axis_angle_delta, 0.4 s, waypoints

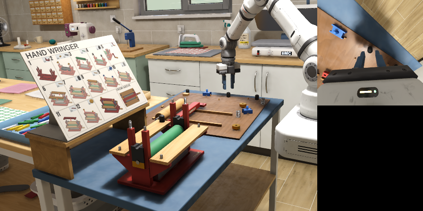R 563 -337 63, 0 0 -100, -70 -71 0, 31. Base. Camera -148 1259 528, 56 -77 -30, -82 -57 -6

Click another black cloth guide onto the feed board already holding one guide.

position: 0.1 0.0 -3.2; rotation: -0.77 -0.56 0.31 0.1; gripper: 3.1
base: 0.0 0.0 0.0
